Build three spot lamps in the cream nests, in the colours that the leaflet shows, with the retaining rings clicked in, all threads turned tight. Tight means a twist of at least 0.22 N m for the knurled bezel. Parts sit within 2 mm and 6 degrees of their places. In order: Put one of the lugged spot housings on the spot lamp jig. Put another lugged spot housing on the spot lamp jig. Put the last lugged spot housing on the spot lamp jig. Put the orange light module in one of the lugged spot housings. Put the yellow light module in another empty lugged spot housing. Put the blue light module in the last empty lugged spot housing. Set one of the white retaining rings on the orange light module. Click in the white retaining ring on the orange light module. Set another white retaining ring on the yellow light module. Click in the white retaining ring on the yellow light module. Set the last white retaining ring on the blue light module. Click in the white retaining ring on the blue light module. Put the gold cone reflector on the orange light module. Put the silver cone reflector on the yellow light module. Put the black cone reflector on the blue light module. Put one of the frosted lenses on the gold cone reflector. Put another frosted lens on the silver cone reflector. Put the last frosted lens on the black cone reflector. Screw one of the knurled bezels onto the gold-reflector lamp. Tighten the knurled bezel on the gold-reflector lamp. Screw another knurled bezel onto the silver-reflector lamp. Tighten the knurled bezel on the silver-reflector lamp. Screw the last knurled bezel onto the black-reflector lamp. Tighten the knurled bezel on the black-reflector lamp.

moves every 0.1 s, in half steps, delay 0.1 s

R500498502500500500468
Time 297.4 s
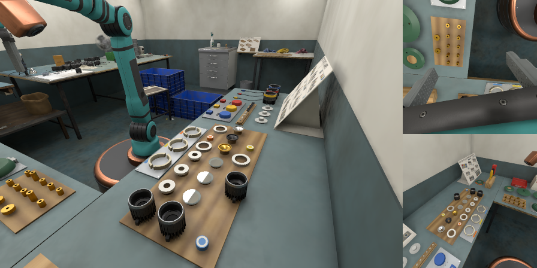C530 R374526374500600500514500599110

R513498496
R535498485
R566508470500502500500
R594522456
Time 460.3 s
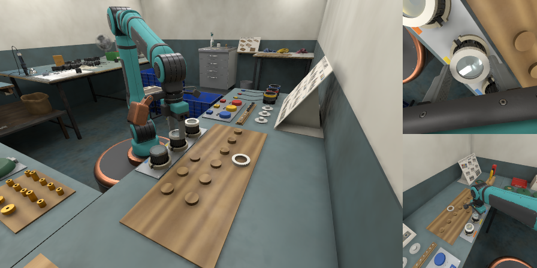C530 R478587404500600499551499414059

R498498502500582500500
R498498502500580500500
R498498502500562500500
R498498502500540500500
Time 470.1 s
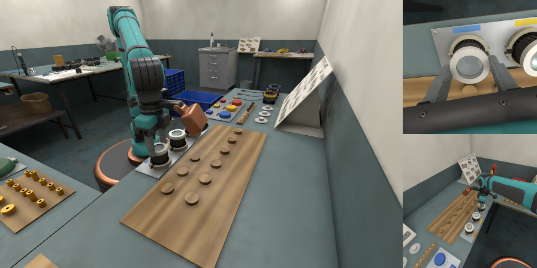C530 R466586380500600500553499585059

R499500504500660500500
R499500504500660500500
R500500502500660500500
R500500502500660500500
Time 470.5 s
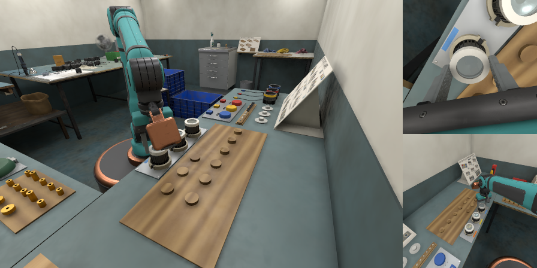C530 R466586380501600500598499517059

R500500502500660500500
R500500502500660500500
R500500502502660500500
R500500502502660500500
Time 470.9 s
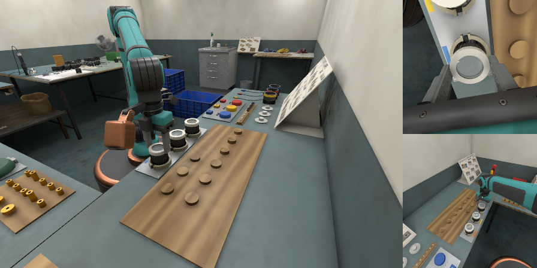C530 R466586380500600499579499439059

R500500502502660500500
R500500502500660500500
R500500502500660500500
R500500502500660500500
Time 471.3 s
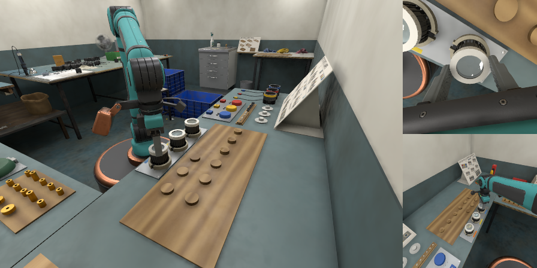C530 R466586380500600499507499400059

R500500502500660500500
R498500502500652500500
R498500502500614498500
R498500502500568498510
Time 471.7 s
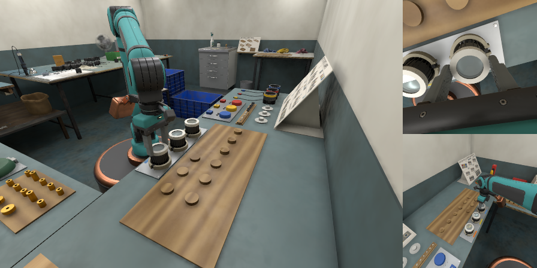C530 R466586380499600499432499427059

hold
hold
hold
R500498502500494500500
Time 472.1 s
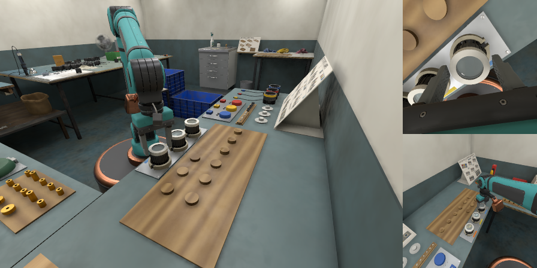C530 R466587380500600500419500442069

R500498502500454500500
R500498502500408500500
R498496502500370500500
R498496502500350500500
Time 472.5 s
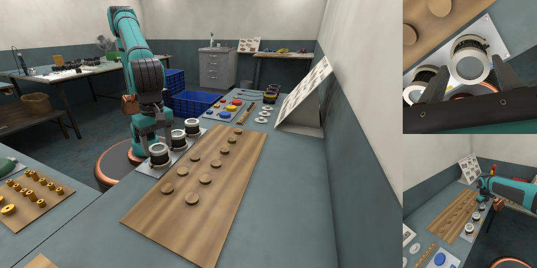C530 R466587380500600500436500423069

R498496502500344500500
R500496502500342500500
R500496502498342500500
R500496502498342500500
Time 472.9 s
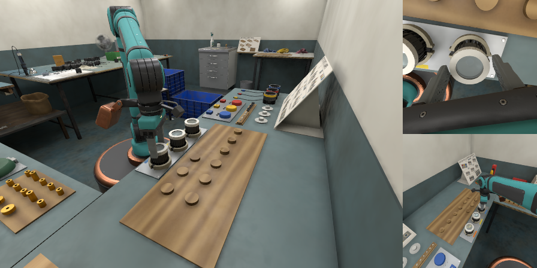C530 R466587380500600500512500401069

R498498502498340500500
R498498502498340500500
R498498502500340500500
R500496502500342498500
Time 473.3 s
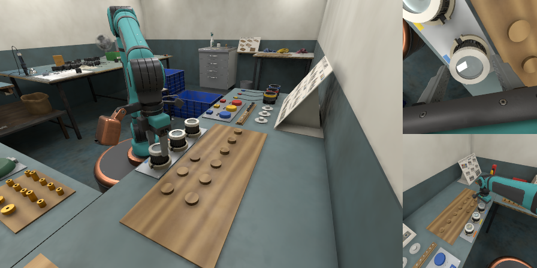C530 R466587380500600500582500443069

R499496504500342498500
R498496502500342498500
R497496504498342498500
R498496502500342498500
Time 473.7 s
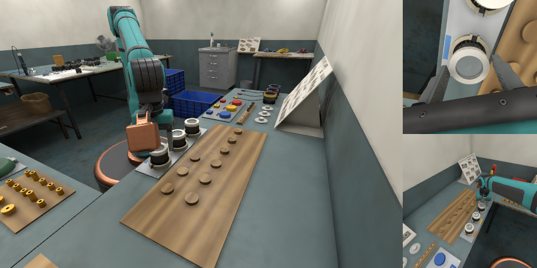C530 R466587380500600501598500522069

R498498502500342498500
R498498502500340500500
R498498502500340500500
R498496502500340498500
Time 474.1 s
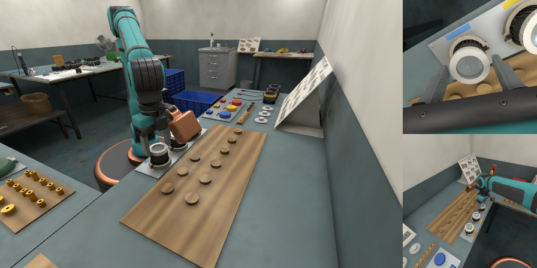C530 R466587380500600500549500587069

R500496502500342498500
R500496502500342498500
R500498502500342500500
R498498502500342500500
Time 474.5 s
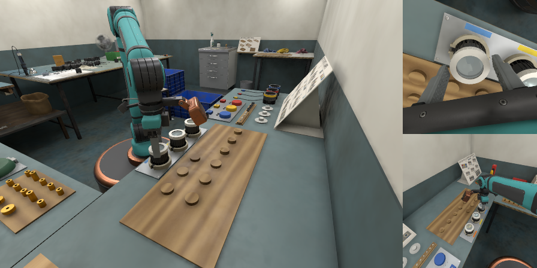C530 R466587380500600500468500595069

R498498502500342500500
R498496502502342500500
R498496502500340500500
R500496502500348502500
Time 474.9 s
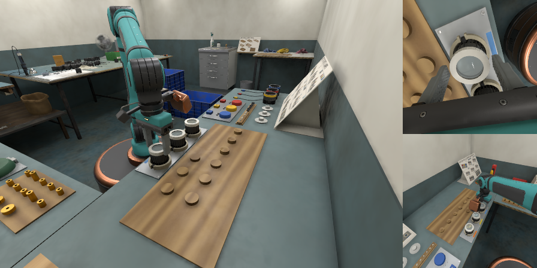C530 R466587380500600500408500540069

R500498502500388502500
R500498502500434502500
hold
hold
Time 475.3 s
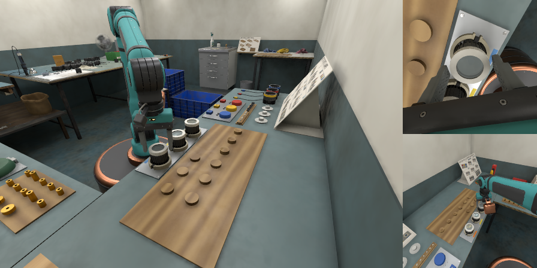C530 R466587380500600500401500483069

R498496502
hold
R498496502500500500483
hold
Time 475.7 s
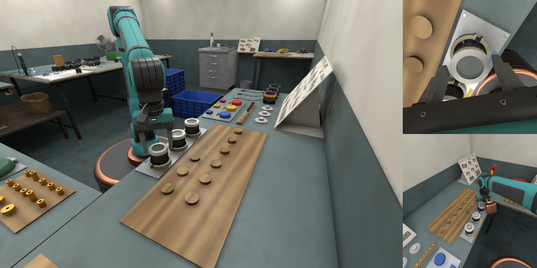C530 R466587380499600500402499481065

hold
hold
R500498502500508500500
R500498502500546500492
R498498502500592500500
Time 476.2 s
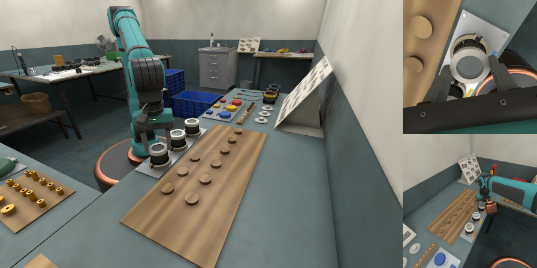C530 R466587380499600500402499483059

R498498502500630500500
R498498502500648498500
R498498502498656500500
R498498502498658500500
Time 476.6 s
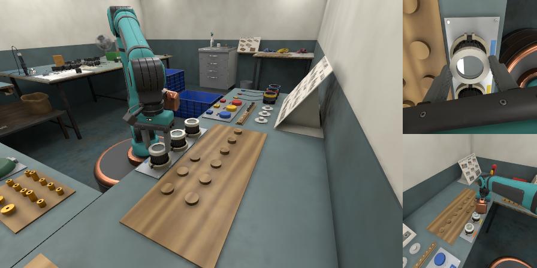C530 R466587380499600500410499545059

R500498502498658500500
R499498504498658500500
R500498502498658500500
R500498502498658500500
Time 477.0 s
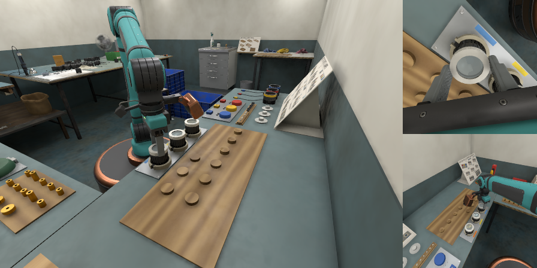C530 R466587380499600501473499596059

R498498502498660498500
R498498502498660500500
R498498502498660500500
R500498502500658500500
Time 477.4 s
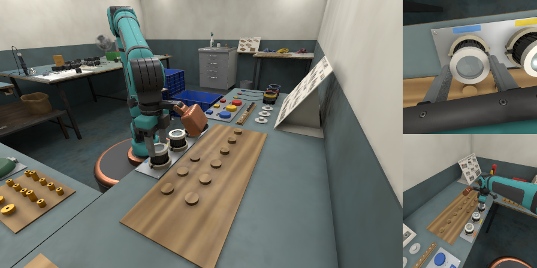C530 R466587380500600501554499584059

R500498502500658500500
R500498502500658500500
R500498502500658502500
R500498502500660502500
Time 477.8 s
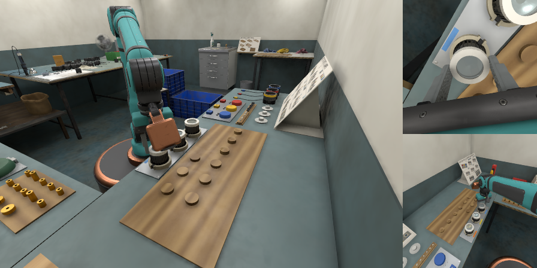C530 R466587380501600501599499517059

R500498502500660502500
R498498502500660500500
R498498502500658500500
R498498502500658500500
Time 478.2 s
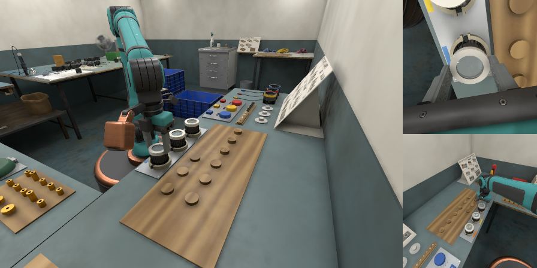C530 R466587380501600500579499438059

R500498502500658502500
R500498502502658502500
R500498502502660500500
R498498502500660500500
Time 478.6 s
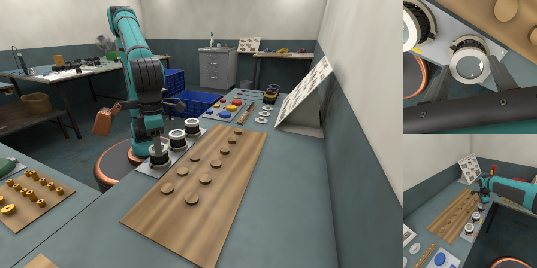C530 R466587380500600499507499400059

R498498502500660500500
R498498502500650500500
R498498502502612500500
R497498504500566498510
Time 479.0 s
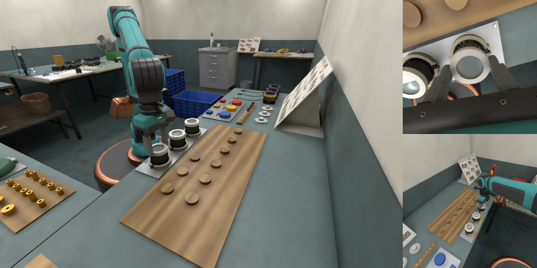C530 R466587380499600499432499427059

hold
R499498504500510500500
R500498502
R500498502500492500500
